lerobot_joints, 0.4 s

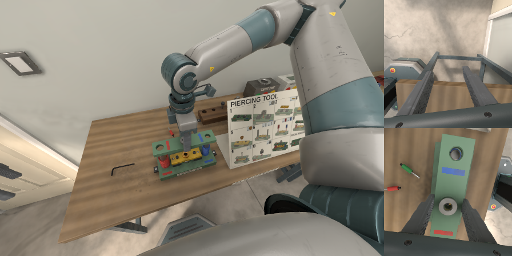R joints 114 27 -103 133 -75 75 12, 404 -79 1017, 1 0 -100, -100 1 -1, 54. L joints -29 98 32 124 97 -88 -40, 422 481 990, 0 0 -100, 98 21 0, 60. Torso joints 687. Base. Head -17 48. Camera 130 -21 1409, 63 -20 -75, -30 -96 0
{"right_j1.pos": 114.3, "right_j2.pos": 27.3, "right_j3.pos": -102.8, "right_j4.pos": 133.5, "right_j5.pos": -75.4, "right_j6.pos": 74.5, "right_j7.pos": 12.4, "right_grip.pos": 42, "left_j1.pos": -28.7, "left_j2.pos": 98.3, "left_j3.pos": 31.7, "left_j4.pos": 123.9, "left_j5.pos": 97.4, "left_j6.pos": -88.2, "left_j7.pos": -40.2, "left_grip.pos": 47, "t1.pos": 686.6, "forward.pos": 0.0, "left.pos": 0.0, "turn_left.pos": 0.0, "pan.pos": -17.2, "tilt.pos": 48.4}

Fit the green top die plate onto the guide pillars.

{"right_j1.pos": 113.7, "right_j2.pos": 27.0, "right_j3.pos": -103.4, "right_j4.pos": 133.8, "right_j5.pos": -76.2, "right_j6.pos": 74.2, "right_j7.pos": 12.4, "right_grip.pos": 34, "left_j1.pos": -28.6, "left_j2.pos": 98.2, "left_j3.pos": 31.8, "left_j4.pos": 123.9, "left_j5.pos": 97.4, "left_j6.pos": -88.3, "left_j7.pos": -40.2, "left_grip.pos": 47, "t1.pos": 686.4, "forward.pos": 0.1, "left.pos": 0.0, "turn_left.pos": 0.0, "pan.pos": -17.1, "tilt.pos": 48.4}
